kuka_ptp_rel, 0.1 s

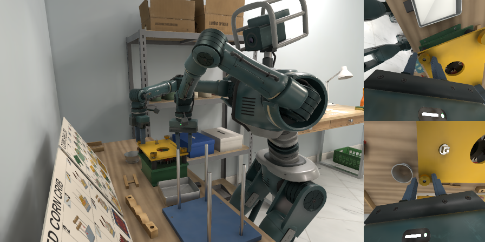R joints 96 39 -101 85 -85 83 -163, 527 -208 133, 1 0 -100, -48 88 0, 37. L joints 123 -3 -122 103 -59 54 155, 349 -53 133, 0 -1 -100, 94 -35 0, 36. Torso joints 374. Base. Camera 508 849 455, -16 -96 -22, -99 17 -2

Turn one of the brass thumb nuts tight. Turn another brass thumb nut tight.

R: PTP_REL {A1 0.06, A2 0.01, A3 -0.03, A4 0.17, A5 -0.08, A6 0.01, A7 0.00}
